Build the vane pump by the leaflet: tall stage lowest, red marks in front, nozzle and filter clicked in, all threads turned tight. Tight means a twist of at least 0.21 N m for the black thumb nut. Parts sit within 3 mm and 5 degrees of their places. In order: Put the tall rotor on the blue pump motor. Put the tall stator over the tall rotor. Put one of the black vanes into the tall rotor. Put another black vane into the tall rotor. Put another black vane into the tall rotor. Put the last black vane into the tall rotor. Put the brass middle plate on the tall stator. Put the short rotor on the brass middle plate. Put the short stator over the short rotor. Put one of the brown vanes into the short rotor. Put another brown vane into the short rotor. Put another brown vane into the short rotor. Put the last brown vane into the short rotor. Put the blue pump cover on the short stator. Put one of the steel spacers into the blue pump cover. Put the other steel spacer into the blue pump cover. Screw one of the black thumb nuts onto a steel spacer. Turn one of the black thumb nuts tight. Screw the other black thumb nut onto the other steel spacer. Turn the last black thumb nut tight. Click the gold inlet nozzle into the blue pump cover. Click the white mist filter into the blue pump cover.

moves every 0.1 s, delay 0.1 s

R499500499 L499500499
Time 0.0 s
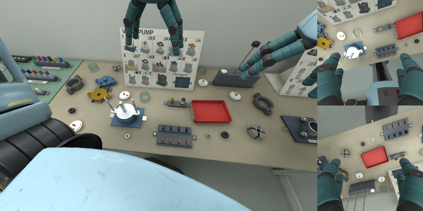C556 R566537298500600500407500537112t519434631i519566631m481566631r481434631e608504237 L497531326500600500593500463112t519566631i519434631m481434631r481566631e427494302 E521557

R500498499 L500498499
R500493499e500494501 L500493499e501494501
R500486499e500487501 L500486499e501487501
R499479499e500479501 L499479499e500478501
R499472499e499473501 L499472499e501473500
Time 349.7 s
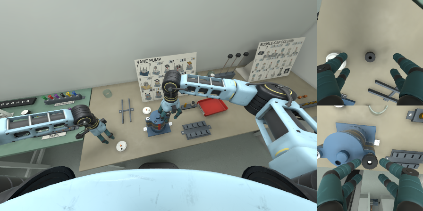C556 R515621318505599488592500540035t518475631i519526631m481525631r481475631e585563301 L424646303500600500434500575089t518553631i519448631m481448631r481552632e375551258 E500557

R507500508500418499500
R505500509500417500500
R503499510500417500500
R501499510500417499500
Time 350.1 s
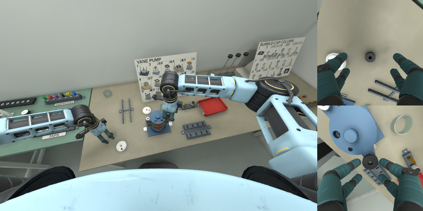C556 R518621321513599496530499595035t518475631i519526631m481525631r481475631e584559302 L424646303500600500434500575089t518553631i519448631m481448631r481552632e375551258 E500557

R498499510500418499500
R496499509500419499500
R495499508500428500500
R496500505500440500500
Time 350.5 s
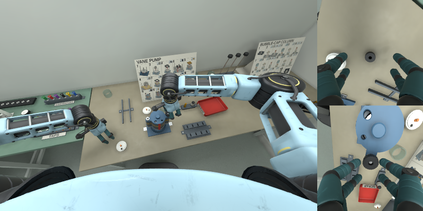C556 R517621324512599508447500585035t518475631i519526631m481525631r481475631e585556303 L424646303500600500434500575089t518553631i519448631m481448631r481552632e375551258 E500557

R497499503500460500500
hold
hold
hold
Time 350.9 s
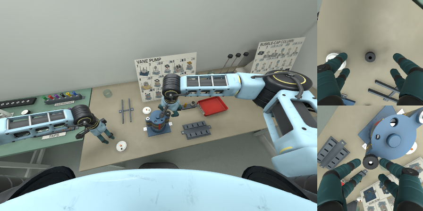C556 R516621326507599512412500547035t518475631i519526631m481525631r481475631e586554303 L424646303500600500434500575089t518553631i519448631m481448631r481552632e375551258 E500557

R501500499
hold
Rt500505500i500495500m500494500r500506500
R501500499500503500500t500502500i500498500m500498500r500502500
R502499498500507500500t500505499i500492498m500491498r500509498
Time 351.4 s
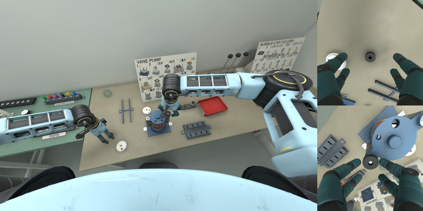C556 R516621326506599512411500545034t518475631i519525631m481525631r481475631e586554303 L424646303500600500434500575089t518553631i519448631m481448631r481552632e375551258 E500557

R503499497500519500500t500504500i500501500m500495500r500505500
R505499496500532500500i500501500
R506500494500550500500t500498501m500497501r500503501
R507500492500564500500t500502500i500497500m500498500r500502500
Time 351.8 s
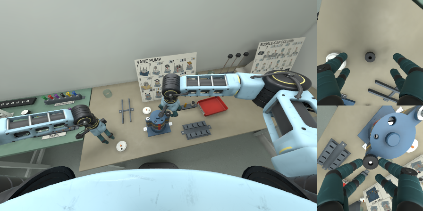C556 R516621326508599511418500558028t518479631i519524631m481518631r481482631e586554303 L424646303500600500434500575089t518553631i519448631m481448631r481552632e375551258 E500557

R505500490500574500500t500506498i500489498m500491497r500509497
R504500489501579500500t500513496i500480494m500484493r500517493
R502500488501581500500t500514495i500480493m500483492r500517492
R500500487501582500500t500514495i500480493m500487494r500513494
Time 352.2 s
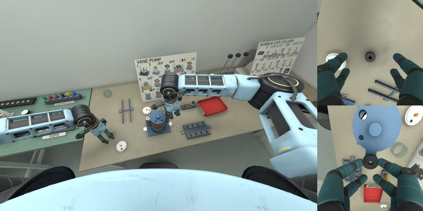C556 R518621323513599503475500597025t518480631i519521631m481511629r481489629e584557303 L424646303500600500434500575089t518553631i519448631m481448631r481552632e375551258 E500557

R498500488500583500500m500492497r500508497
R496500489500583500500
R494500491500583500500
R492500492500582500500
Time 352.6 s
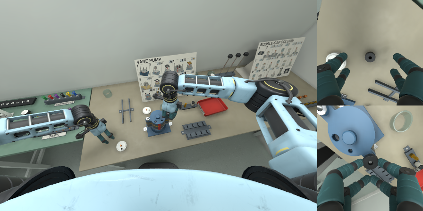C556 R517621319511599493556500583024t518481631i519521631m481506627r481494627e584561302 L424646303500600500434500575089t518553631i519448631m481448631r481552632e375551258 E500557

R491500495500582501500
R491500497500583501500
R491499499500583501500
R491499501500583500500e507507495
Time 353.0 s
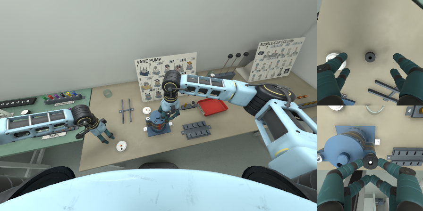C556 R514621318501599487599500512024t518481631i519520631m481506627r481494627e586565300 L424646303500600500434500575089t518553631i519448631m481448631r481552632e375551258 E500557

R492499504500582500500
R493500506500583500500
R495500507500583501500
R496500508500583501500
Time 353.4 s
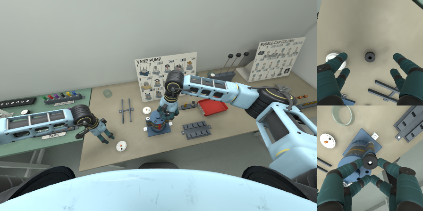C556 R511621319491599490574500432024t518481631i519520631m481506627r481494627e588567299 L424646303501600500434500575089t518553631i519448631m481448631r481552632e376551258 E500557

R499499509500583501500
R501499510500582501500
R504499509500582501500
R506500509500583501500
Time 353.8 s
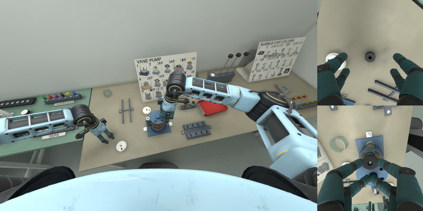C556 R509621322486599501497500400024t518480631i519520631m481506627r481494627e589570297 L424646303500600500434500575089t518553631i519448631m481448631r481552632e375551258 E500557

R508500508500583500500
R509500506500581500500
R510499504500572500500
R509499502501560500500
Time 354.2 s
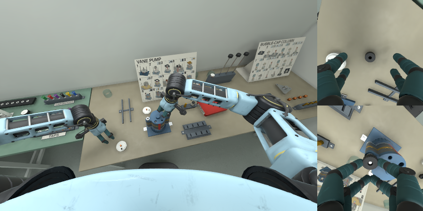C556 R511621325491599510422500437024t518481631i519520631m481506627r481494627e588573296 L424646303500600500434500575089t518553631i519448631m481448631r481552632e375551258 E500557

R507499500501541500500
hold
hold
hold
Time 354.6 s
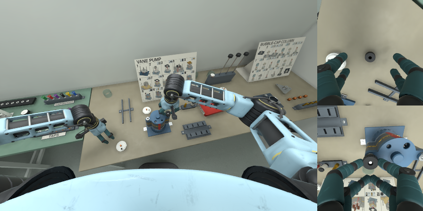C556 R513621326498599514401500484024t518481631i519521631m481506627r481494627e587576295 L424646303500600500434500575089t518553631i519448631m481448631r481552632e375551258 E500557

hold
hold
R500500498500497500500t501510497i499485495m500494497r500506497
R500500498500492500500t500503499i500495499m500498499r500502499
R498500498500481500500t500499500i500501500m500501500r500499500
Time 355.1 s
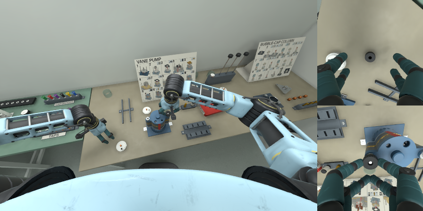C556 R513621326498599514401500487024t518481631i519521631m481506627r481494627e586576295 L424646303500600500434500575089t518553631i519448631m481448631r481552632e375551258 E500557

R497500497500468500500t500497500i500503500m500503500r500497500
R494500496500450500500t500495500i500505500m500505500r500495500
R493499494500436500500t500493500i500507500m500513502r500486502
R493499493500425500500i500504500m500514503r500485503
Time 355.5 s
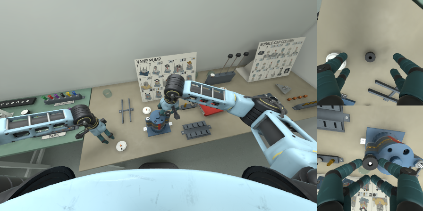C556 R512621326495599513408500460030t518477631i519524631m481509628r481492628e587575296 L424646303500600500434500575089t518553631i519448631m481448631r481552632e375551258 E500557

R494499491500421500500t500499500i500500499m500513503r500487503
R496499489500418500500i500498500r500492502
R498499488500418500500m500505501
R501499488500418500500r500497500
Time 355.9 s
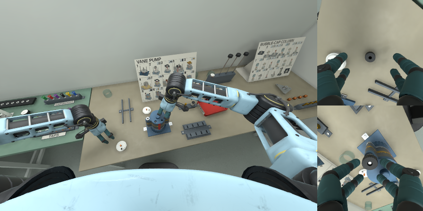C556 R509621323487599505463500407037t518473631i519527631m481523631r481477631e589571296 L424646303500600500434500575089t518553631i519448631m481448631r481552632e375551258 E500557

R503499488500418501500r500498500
R506500489500417501500
R507500489500417501500
R509500491500417500500
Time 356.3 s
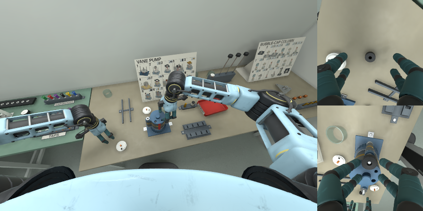C556 R510621320488599494546500411035t518474631i519526631m481525631r481475631e589568298 L424646303500600500434500575089t518553631i519448631m481448631r481552632e375551258 E500557

R510499493500418500500
R512499496500418500500
R513499498500418500500
R512499500500417500500
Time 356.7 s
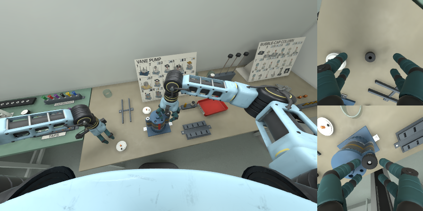C556 R512621318497599487597500477035t518474631i519526631m481525631r481475631e587565300 L424646303500600500434500575089t518553631i519448631m481448631r481552632e375551258 E500557

R512500502500417500500
R510500505500417500500
R510500507500418500500
R507499509500418500500
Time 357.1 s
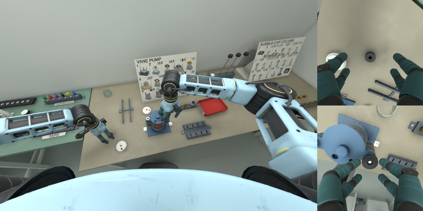C556 R516621318508599489581500559035t518474631i519526631m481525631r481475631e585562302 L424646303500600500434500575089t518553631i519448631m481448631r481552632e375551258 E500557

R505499510500418500500
R503499510500418499500
R501499510501418499500
R498499510501417499500
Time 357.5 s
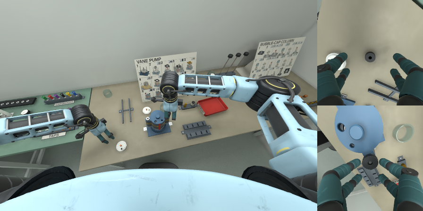C556 R518621322513599499508500600035t518474631i519526631m481525631r481475631e584558303 L424646303500600500434500575089t518553631i519448631m481448631r481552632e375551258 E500557

R496500509500419500500
R495499507500428500500
R495500505500440500500
R497499503500460500500
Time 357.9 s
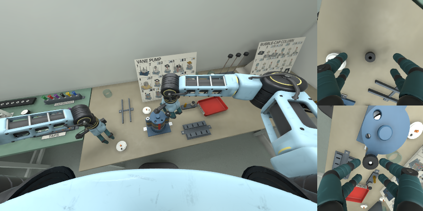C556 R517621325510599510432500573035t518474631i519526631m481525631r481475631e585555303 L424646303500600500434500575089t518553631i519448631m481448631r481552632e375551258 E500557

hold
R500499500500490500500
hold
hold
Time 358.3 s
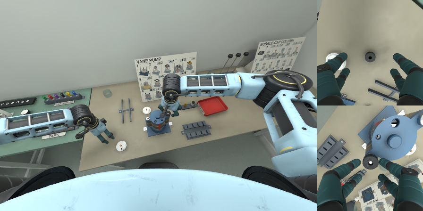C556 R516621326506599512411500545035t518474631i519526631m481525631r481475631e586554303 L424646303500600500434500575089t518553631i519448631m481448631r481552632e375551258 E500557

hold
R501500498500503500500t500506500i500494500m500494500r500505500
R502500498500508500500t500502500i500498500m500498500r500502500
R503500497500519500500t500505499i500491498m500492498r500508498
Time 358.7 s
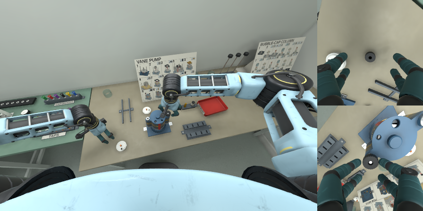C556 R516621326506599513411500545031t518477631i519524631m481523631r481476631e586554303 L424646303500600500434500575089t518553631i519448631m481448631r481552632e375551258 E500557

R505500496500533500500t500505500i500499500m500495500r500505500
R506500494500550500500t500504500
R507500492500565500500t500498501m500497501r500503501
R506500490500575500500m500497501r500503501
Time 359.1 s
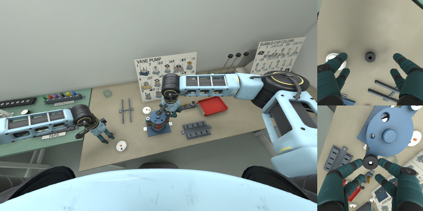C556 R517621325510599509432500573027t518480631i519523631m481518631r481481631e585555303 L424646303500600500434500575089t518553631i519448631m481448631r481552632e375551258 E500557

R504500489500580500500t501504499i500493498m500496499r500504499
R502500488500581500500t501511497i500485496m500489496r500511496
R500499487500582500500t500516495i500479492m500483492r500517492
R498500488500582500500t500514495
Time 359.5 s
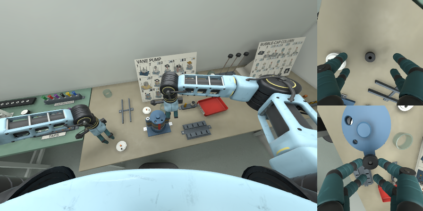C556 R518621322514599499506500600025t519480631i519521631m481511629r481488629e584558303 L424646303500600500434500575089t518553631i519448631m481448631r481552632e375551258 E500557

R496499489500583500500t500514495i500478492m500489495r500510495
R494499491500583500500m500493497r500507497e504509496
R492499492500583500500
R491499494500583500500i500479492
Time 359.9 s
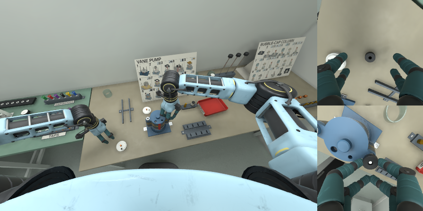C556 R516621318508599489580500560024t519481631i519521631m481505627r481493627e585562302 L424646303501600500434500575089t518553631i519448631m481448631r481552632e375551258 E500557

R491499496500583500500
R491499499500582500500
R491499501500582500500
R492499504500583500500
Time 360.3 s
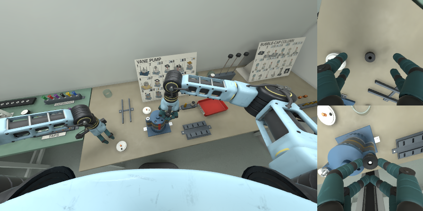C556 R513621318497599487598500479024t519480631i519520631m481506627r481494627e587565300 L424646303501600500434500575089t518553631i519448631m481448631r481552632e376551258 E500557

R493499506500583501500
R495499507500583501500
R496499508500583501500
R499499509500583500500
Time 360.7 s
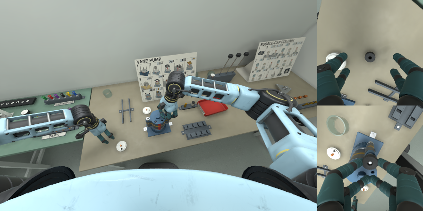C556 R510621320488599494548500412024t519480631i519520631m481506627r481494627e589568298 L424646303501600500434500575089t518553631i519448631m481448631r481552632e376551258 E500557

R501499510500583500500
R504499509500583500500
R506499509500583500500
R508499508501583500500
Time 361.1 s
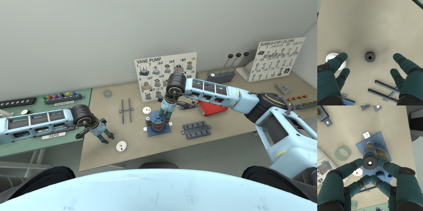C556 R509621323487599505465500406024t518480631i519520631m481506627r481494627e589571296 L424646303501600500434500575089t518553631i519448631m481448631r481552632e376551258 E500557

R509499506501581500500
R510499504501572500500
R509499502501560501500
R507499500500540500500
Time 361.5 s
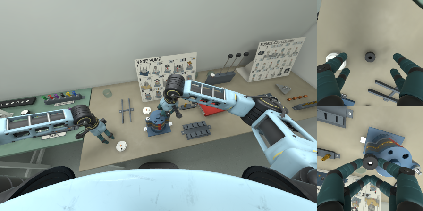C556 R512621326495599513408500461024t518480631i519520631m481506627r481494627e588574295 L424646303500600500434500575089t518553631i519448631m481448631r481552632e375551258 E500557

R504499499500523500500
hold
hold
hold
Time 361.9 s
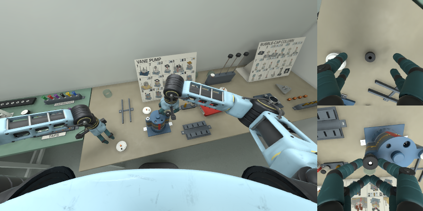C556 R513621326498599514401500487024t518481631i519521631m481506627r481494627e586576295 L424646303500600500434500575089t518553631i519448631m481448631r481552632e375551258 E500557

hold
R501499499500497500500t500511497i501484495m500494498r500505498
R500499498500492500500t500504499i500495498m500498499r500502499
R498499498500481500500t500499500i500501500m500501500r500499500e504493502
R497499497500468500500t500497500i500503500m500503500r500497500
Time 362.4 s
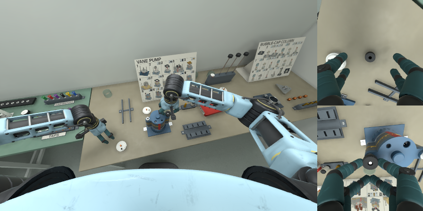C556 R513621326498599514401500485025t518480631i519521631m481506627r481493627e586576295 L424646303500600500434500575089t518553631i519448631m481448631r481552632e375551258 E500557

R495499496500451500500t500495500i500505500m500505500r500495500
R494499495500438500500t500493500i500506500m500514502r500487502
R493499493500428500500t500496500i500503500m500515503r500486503
R494499491500424500500t500499500i500500499m500513503r500488503
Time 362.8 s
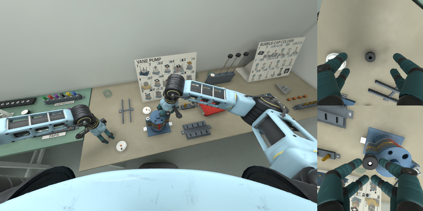C556 R511621326493599512416500446034t518475631i519525631m481511628r481488628e588574296 L424646303500600500434500575089t518553631i519448631m481448631r481552632e375551258 E500557

R496499489500422501500i500499500m500508502r500492502
R498500488500422501500m500505501
R500499488500421501500r500497501
R502500489500423500500
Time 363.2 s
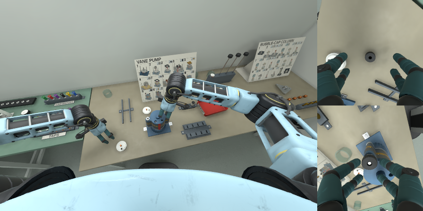C556 R509621323487599503479500402036t518474631i519526631m481524631r481476630e589570297 L424646303500600500434500575089t518553631i519448631m481448631r481552632e375551258 E500557

R503499490501430500500
R504499492500442500500
R503499494500460501500
hold
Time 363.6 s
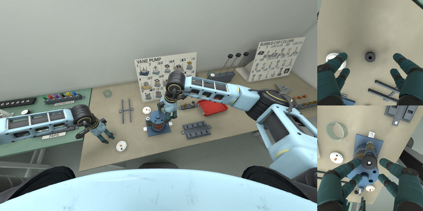C556 R510621319488599493551500414036t518474631i519526631m481525631r481475631e588568298 L424646303500600500434500575089t518553631i519448631m481448631r481552632e375551258 E500557

hold
hold
hold
R501500499
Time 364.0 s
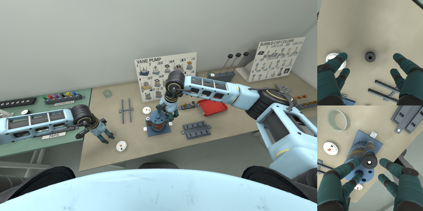C556 R510621319489599491567500426036t518474631i519526631m481525631r481475631e588567298 L424646303500600500434500575089t518553631i519448631m481448631r481552632e375551258 E500557

Rt500506500i500494500m500495500r500506500
Rt500512500i500488500m500489500r500512500
Rt500512500i500488500m500489500r500512500
Rt500503499i500496499m500497499r500504499
Rt500515493i500477489m500481491r500519490
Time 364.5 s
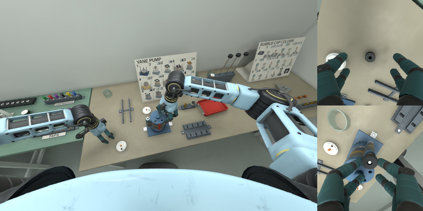C556 R510621319489599491567500426025t518479632i519521632m481517631r481483631e588567298 L424646303500600500434500575089t518553631i519448631m481448631r481552632e375551258 E500557

Rt500528484i500460473m500466477r500534476
R501500499500502500500t500534479i500453464m500460469r500539468
R500499500500511500500i500455466m500470476r500529476
R500499501500521500500t500535479i500453464m500469475r500531475
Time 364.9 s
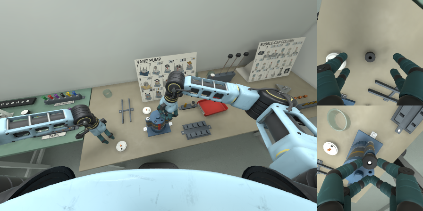C556 R510621319489599491567500426022t518480630i519519631m481505625r481496625e588567298 L424646303500600500434500575089t518553631i519448631m481448631r481552632e375551258 E500557

R499499502501529500500t500535480
R499498503501533500500
R500498503500535500500
R500498503500534500500
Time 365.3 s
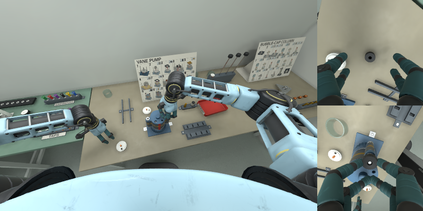C556 R509621320488599494547500412022t518481630i519519631m481505625r481496625e589568298 L424646303500600500434500575089t518553631i519448631m481448631r481552632e375551258 E500557

R501499502500526500500
hold
hold
hold
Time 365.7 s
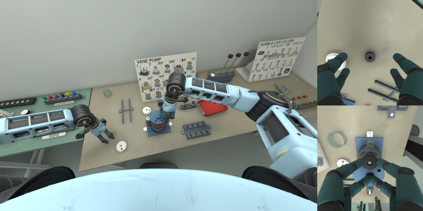C556 R509621321486599497520500402022t518481630i519519631m481505625r481496625e589569297 L424646303500600500434500575089t518553631i519448631m481448631r481552632e375551258 E500557

hold
hold
R501498500500512500500
R501498502500523500500
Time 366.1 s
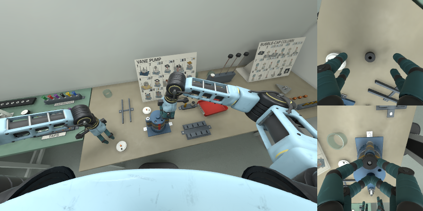C556 R509621321486599497518500402022t518481630i519519631m481505625r481496625e589569297 L424646303500600500434500575089t518553631i519448631m481448631r481552632e375551258 E500557

R502498503501534500500
R502498504501536500500
R502498503501528500500
R502498501500517500500
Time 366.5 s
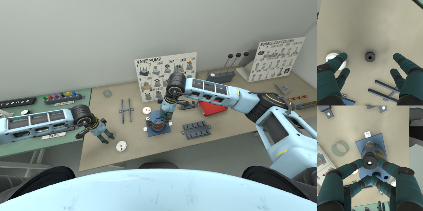C556 R509621322486599502487500401022t518481630i519519631m481505625r481496625e589570296 L424646303500600500434500575089t518553631i519448631m481448631r481552632e375551258 E500557

hold
hold
hold
hold
